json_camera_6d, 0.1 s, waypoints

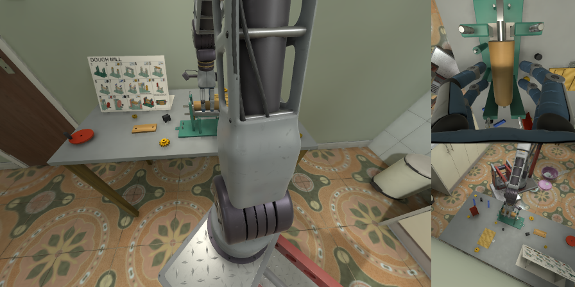R -37 -175 639, -1 68 73, -8 -73 68, 57, tips 18 -36 146, 18 37 147, -18 36 146, -18 -37 146. Base. Head -51 47. Camera 480, 0 -68 -73
{"arm": {"position": [-0.037, -0.175, 0.639], "rotation": [-0.997, 0.050, -0.063, -0.080, -0.728, 0.681], "gripper": 0.057, "thumb": [0.018, -0.036, 0.146], "index": [0.018, 0.037, 0.147], "middle": [-0.018, 0.036, 0.146], "ring": [-0.018, -0.037, 0.146]}, "base": [0.000, 0.000, 0.000], "head": [-0.898, 0.817]}

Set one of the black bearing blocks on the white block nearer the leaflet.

{"arm": {"position": [-0.037, -0.193, 0.620], "rotation": [-0.997, 0.056, -0.057, -0.079, -0.728, 0.681], "gripper": 0.045, "thumb": [0.018, -0.029, 0.146], "index": [0.018, 0.030, 0.147], "middle": [-0.018, 0.030, 0.146], "ring": [-0.018, -0.030, 0.146]}, "base": [0.000, 0.000, 0.000], "head": [-0.895, 0.817]}
